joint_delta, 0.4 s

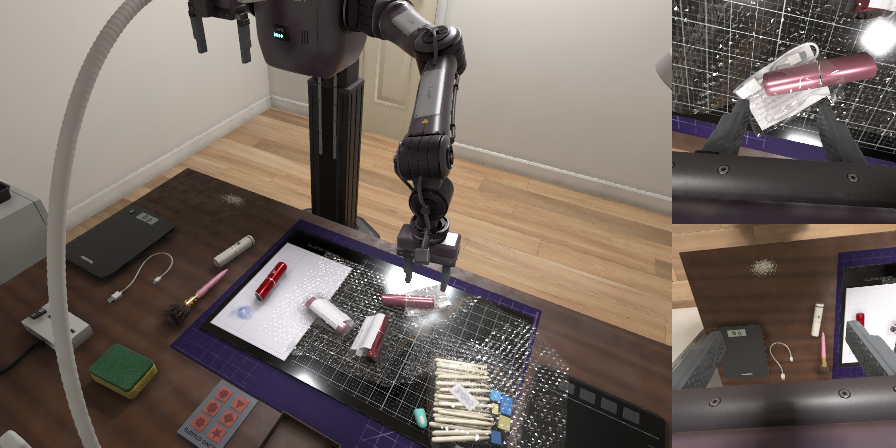R joints 162 -5 -136 92 -26 69 -162, 442 40 417, 0 0 -100, 0 100 0, 110. L joints 89 53 -114 43 -74 12 -91, 521 574 75, -4 9 -100, 12 -99 -9, 61. Torso joints 697. Camera 1142 709 716, -68 -38 -63, -50 87 1

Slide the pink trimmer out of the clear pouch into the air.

L485501501516519480514500
